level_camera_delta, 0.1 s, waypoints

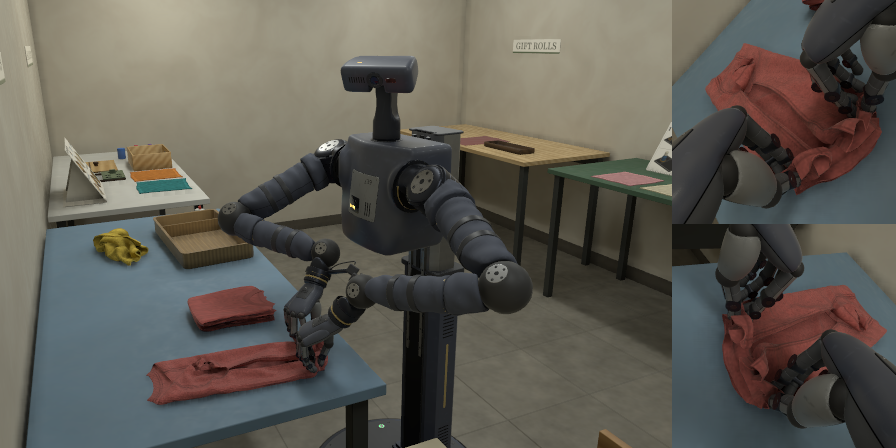R -75 701 1296, 6 99 -8, -64 -2 -77, 1, tips 16 40 125, 22 54 126, 5 57 125, -12 48 122, -28 50 109. L -55 696 1191, -1 99 10, 100 2 -8, 1, tips 16 -37 125, 21 -53 126, 4 -53 126, -13 -47 122, -28 -49 109. Base. Camera 724, 0 30 96, 100 1 0

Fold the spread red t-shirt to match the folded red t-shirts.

R489474496500500500499t505540477i497476488m500489495r499499500l500500500 L490476497499500499499t504461479i497524489m500512494r500500500l500500500 B500500499
